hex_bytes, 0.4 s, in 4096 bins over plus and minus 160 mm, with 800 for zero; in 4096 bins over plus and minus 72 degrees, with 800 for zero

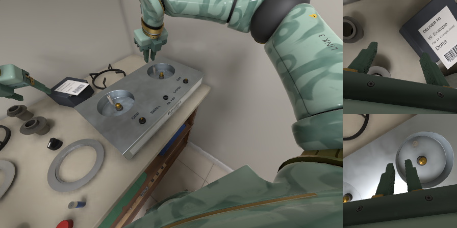R -94 249 488, -25 92 32, 80 0 60, 20. L -504 289 308, -15 92 37, 92 -1 39, 78. Base. Camera 404, 0 80 60, 100 0 0

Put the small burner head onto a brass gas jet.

800800800800800800D209143E38BD99380546E4B7800800800
